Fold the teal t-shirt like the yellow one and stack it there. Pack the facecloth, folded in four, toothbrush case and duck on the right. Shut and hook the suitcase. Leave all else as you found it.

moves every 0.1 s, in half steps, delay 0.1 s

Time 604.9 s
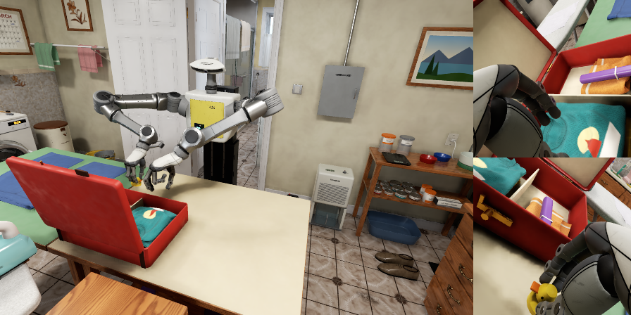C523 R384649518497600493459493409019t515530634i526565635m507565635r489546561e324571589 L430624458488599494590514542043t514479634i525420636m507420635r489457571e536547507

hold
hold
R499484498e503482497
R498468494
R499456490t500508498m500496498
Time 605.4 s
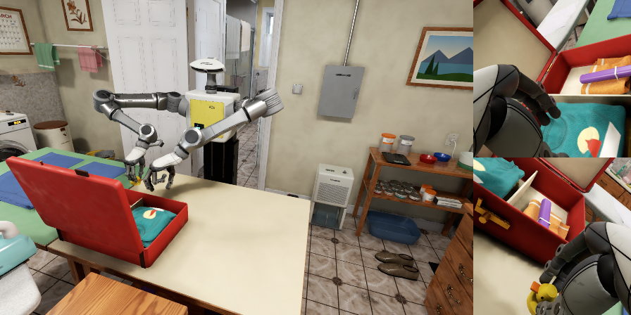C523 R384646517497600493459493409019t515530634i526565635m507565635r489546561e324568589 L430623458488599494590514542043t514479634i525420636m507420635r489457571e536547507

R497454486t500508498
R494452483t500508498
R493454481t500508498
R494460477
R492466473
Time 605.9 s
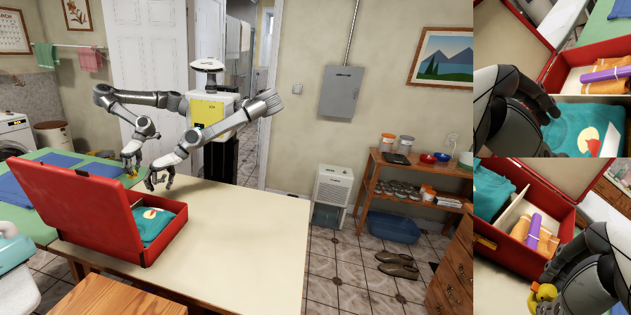C523 R382635511497600493459493409019t515530634i526565635m507565635r489546561e325561590 L430624458488599494590514542043t514479634i525420636m507420635r489457571e536547507

R490474467e509480490
R488484462
R486488454
R484490448
R481490441t501509498
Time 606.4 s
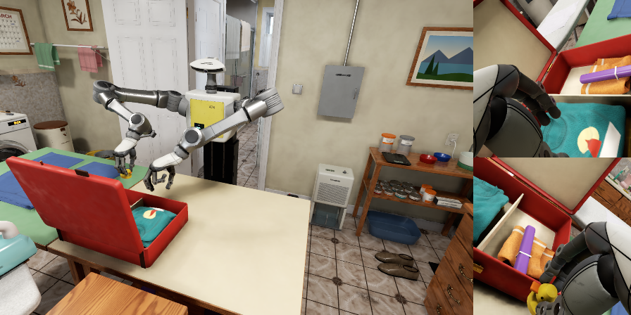C523 R379632501497600494459493409019t515530634i526565635m507565635r489546561e327558587 L430624458488599494590514542043t514479634i525420636m507420635r489457571e536547507

R481490435t501510498i499495499m499495498e519500470
R479490429t501512497i499494498r500501500e522498467
R478492427t501511497
R478492425t501511497
R478496427t501511497
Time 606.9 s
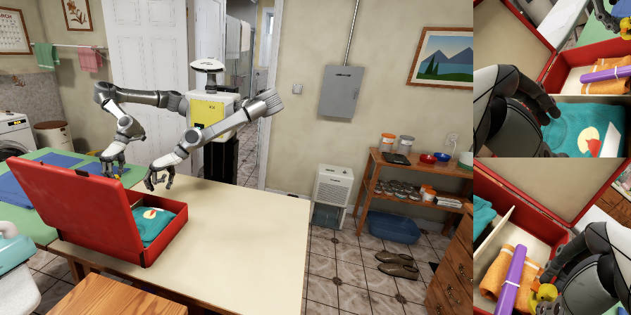C523 R373630483497600494459494409018t515531634i526565635m506565635r489547561e332558579 L430624458488599494589514542043t514479634i525420636m507420635r489457571e536547507

R477498430t501511498
R477502430t501511498e530514460
R478506427t500511498e535516456
R478510425t501511497e538524452
R476514428t501511497e540530452
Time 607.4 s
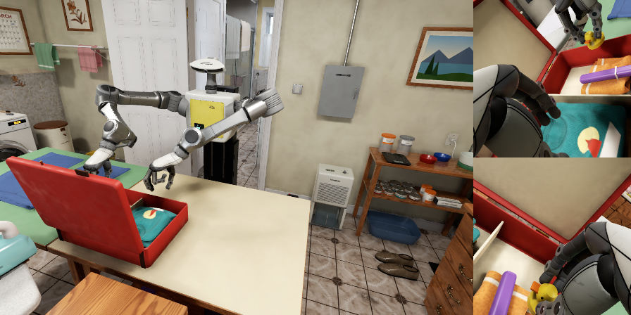C523 R367631463497600494459494409018t515530634i526565635m506565635r489547561e340562569 L430624458488599494589514542043t514479634i525420636m507420635r489457571e536547507

R478518432t500511497e543530453
R480522439t500511497
R484522448t500511497
R487524458t500511497
R489528468t500511497
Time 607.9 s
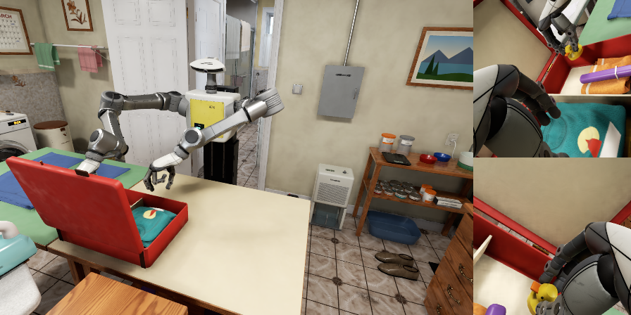C523 R363637448497600494459494409018t515531634i526565635m506565635r489547561e349569559 L430624458487599494590514542043t514479634i525420636m507420635r489457571e536547507

R492538477t500511497
R492544484t500511497
R496550489t500511497
R497548492t500509498i499496499m500496498
R499546498t500511498i499495499m500495498e519534489
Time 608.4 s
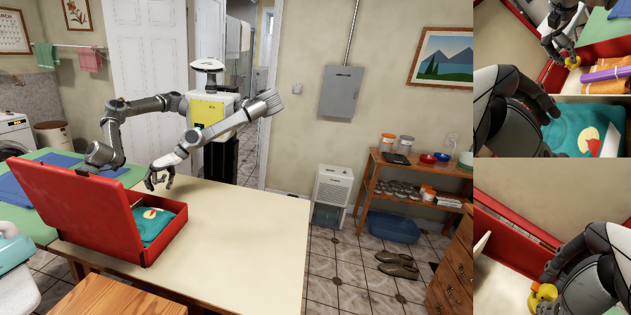C523 R361649443497600494459493409018t515530634i526565635m506565635r489547561e354578556 L430624458487599494589514542043t514479634i525420636m507420635r489457571e536547507

R501540502t500508498i499496499m500497499
R501536504t500508498
R499532504t500508498
R499518504t500508498
Rt500508498
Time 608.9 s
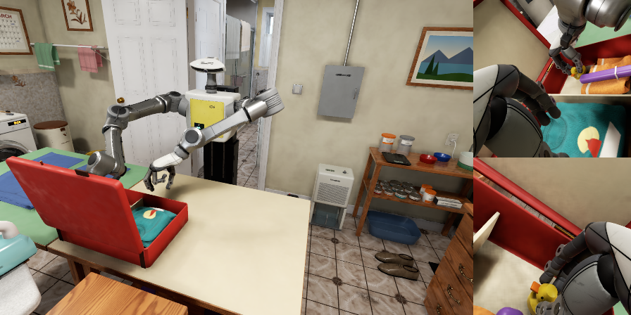C523 R361658443497600494459493409019t515530634i526565635m506565635r489547561e356583555 L430624458487599494590514542043t514479634i525420636m507420635r489457571e536547507

R501498504t500508498
Rt500508498
Rt500508498
Rt499508498
R501500504t499508498
Rt499508498
R501500504t499508498
Rt499508498
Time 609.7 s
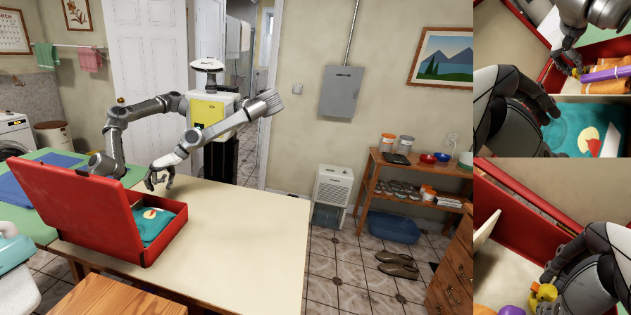C523 R361658443497600493459493409019t515530634i526565635m506565635r489547561e356584555 L430624458487599494590514542043t514479634i525420636m507420635r489457571e536547507

Rt499508498
Rt499508498
Rt499508498
Rt499508498
Rt499508498
Rt499508498
R499498504t499508498
Rt499508498
Rt499508498
Rt499508498
Rt499508498
Rt499504499i500498499m500498499
Rt500499500i500499500m500499500
Ri500501500m500501500
hold
R501498504t500499500i500502500m500502500
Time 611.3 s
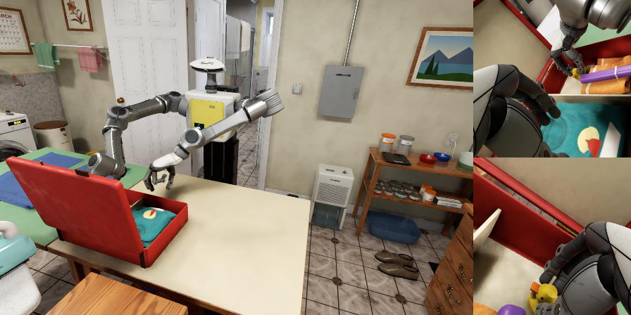C523 R361658443497600493459493409021t515528634i526566636m507566635r489547561e355584555 L430624458487599494590514542043t514479634i525420636m507420635r489457571e536547507

Rm500502500
Rt499495500i500505500m500505500
Rt499493500i500510500m500510500r500498505
Ri500510500m500510500r500497507
Rt500498500r500497507
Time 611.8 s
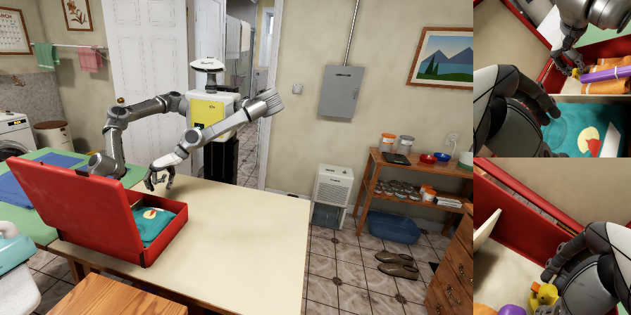C523 R361658443497600493459493409037t514522634i526576635m507576635r489545565e355584555 L430624458487599494590514542043t514479634i525420636m507420635r489457571e536547507

Rt500501500r500499505
Rr500500504
hold
hold
hold
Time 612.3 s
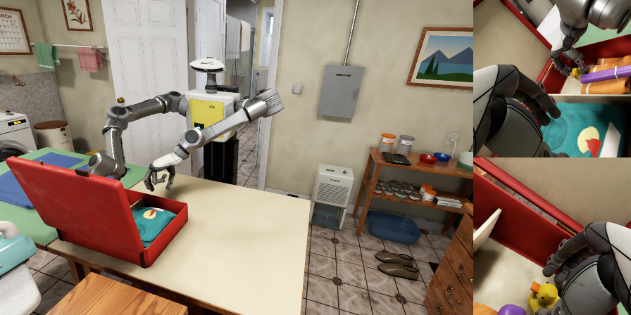C523 R361658443497600493459493409039t514523634i526578636m507578635r489544571e355584555 L430624458487599494590514542043t514479634i525420636m507420635r489457571e536547507

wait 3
R501490504
R501478504
R499464504
R499456504
R500450506
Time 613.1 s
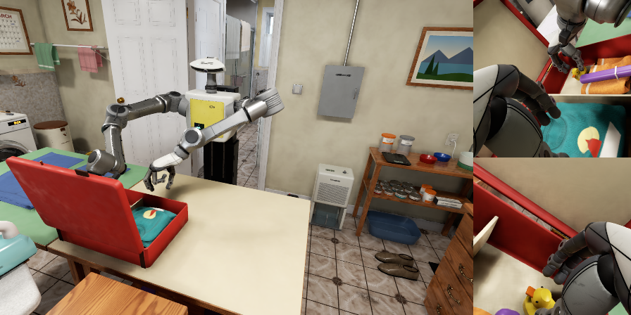C523 R361652443497600493459493409039t514523634i526578636m507578635r489544571e354580556 L430624458487599494590514542043t514479634i525420636m507420635r489457571e536547507

R503448509498498501500e492468503
R505446515496494501500e485464512
R507446521494494502500
R511448530494494502500
R513448536494494502500
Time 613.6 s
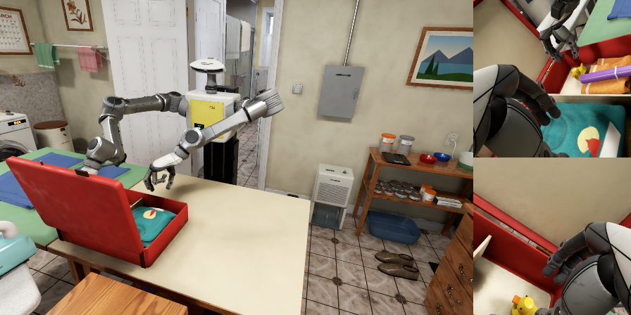C523 R362639447496599489462488408039t514523634i526578636m507578635r489544571e348571560 L430624458487599494590514542043t514479634i525420636m507420635r489457571e536547507

R512454540494494502500
R514460540494494502500
R513466538496496501500
R512472534496496501500
R509480526e490488512
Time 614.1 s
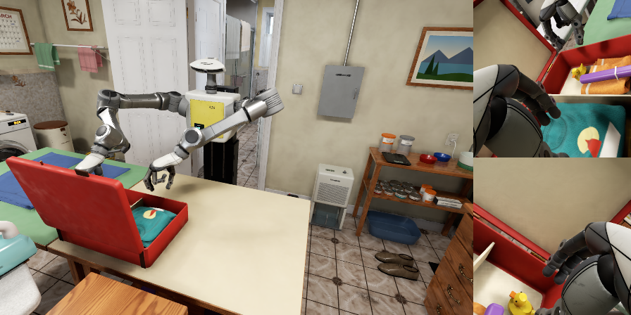C523 R366629456494598483467482407039t514523634i526578636m507578635r489544571e340565568 L430624458487599494590514542043t514479634i525420636m507420635r489457571e536547507

Re499492503
hold
hold
hold
hold
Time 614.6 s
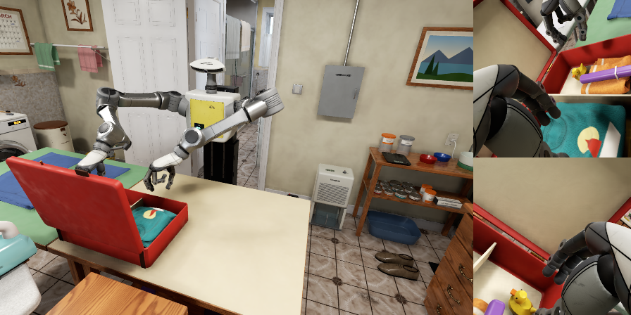C523 R366629457494599484467483407039t514523634i526578636m507578635r489544571e339564569 L430624458487599494590514542043t514479634i525420636m507420635r489457571e536547507

B500500499
B500500489
B500500471
B500500454
B500500447
B500500451
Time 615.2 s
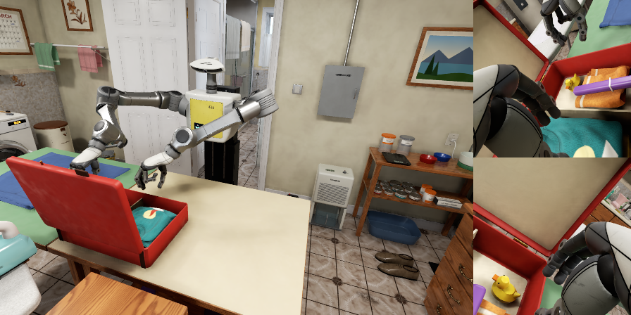C523 R350629467493599485459483411039t514523634i526578636m507578635r489544571e333564584 L415624463487599495593514534043t514479634i525420636m507420635r489457571e521547500

B500500464
B500500482
hold
hold
hold
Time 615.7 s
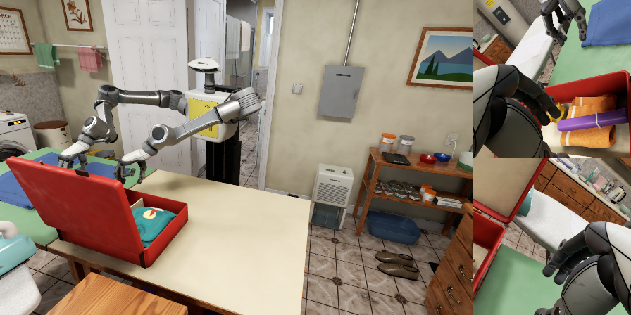C523 R336629478492599485451483414039t514523634i526578636m507578635r489544571e329564593 L400623468487599496596514526043t514479634i525420636m507420635r489457571e512547497

hold
Lt500502500i499501500m500501500
Lt498514500i502503501m500503501
hold
Lt498512501i502503501m500503501
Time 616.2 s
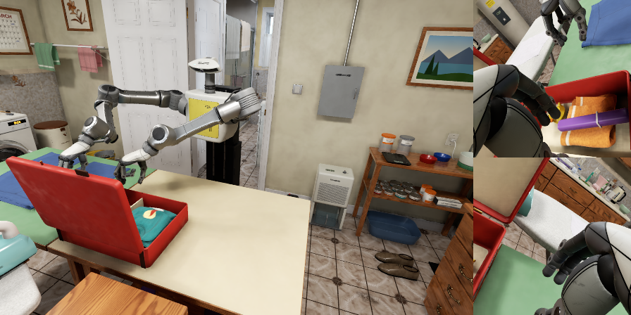C523 R336629478492599485451483414039t514523634i526578636m507578635r489544571e329564593 L400624468487599496596514526048t513486634i526421636m507421636r489457571e512547497

Lt499507500i500503500m500503500
Lt499506500i500503500m500503501
Lt499507500i500503501m500503501
Lt499506500i500503501m500503501
Lt499506499i499503500m500504500
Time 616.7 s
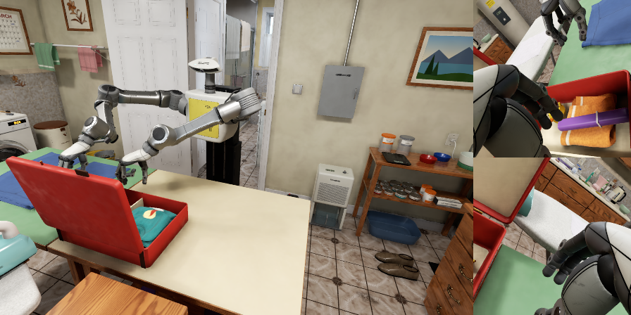C523 R336629478492599485451483414039t514523634i526578636m507578635r489544571e329564593 L400624468487599496596514526057t510500635i527426637m507426637r489457571e512547497

Lt499505499i499505499m500505499
Li499505499m500505499
Lt500502500m500505499
Li499503500m500504499
Li499503500m500504499
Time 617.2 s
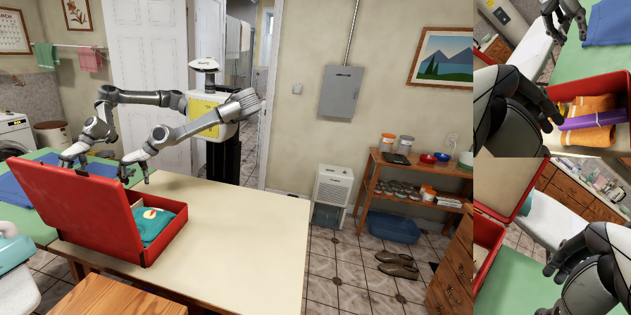C523 R336629478492599485451483414039t514523634i526578636m507578635r489544571e329564593 L400624468487599496596514526057t509506634i526432636m507433636r489457571e512547497

Li499504500m500504499
Li500505499m500504499
L501500502i500504499
hold
hold
